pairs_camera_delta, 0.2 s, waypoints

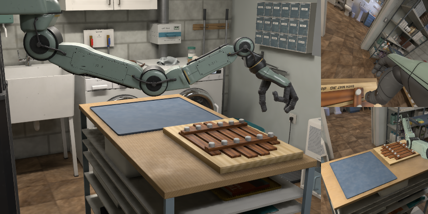R 429 2 1514, 4 96 26, 98 0 -17, 61, tips 19 14 149, 31 94 150, 8 95 150, -13 48 80. Base. Camera 568, 0 -96 -27

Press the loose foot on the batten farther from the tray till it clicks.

position x=-26 y=-15 z=-6 rotation rx=+0.0 ry=-0.2 rz=+0.4 grip=-1 thumb thumb_x=+0 thumb_y=+2 thumb_z=+0 index index_x=+0 index_y=+1 index_z=+0 middle middle_x=+0 middle_y=+1 middle_z=+0 ring ring_x=+0 ring_y=+0 ring_z=+0
